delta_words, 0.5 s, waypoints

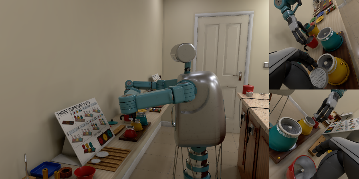R -52 447 1736, 0 100 0, -18 0 -98, 87, tips 15 -5 125, 24 98 126, 6 97 126. L -13 434 1473, 0 100 2, 26 2 -97, 58, tips 16 -9 125, 24 -82 126, 6 -81 125. Base. Camera 551, 0 16 99, 100 0 0

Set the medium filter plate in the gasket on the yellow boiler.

R right 0t500500500m500500500 L right 23 down 5 away 45 ccw 2 close 1t499499500i500500500m500501500 B500500500
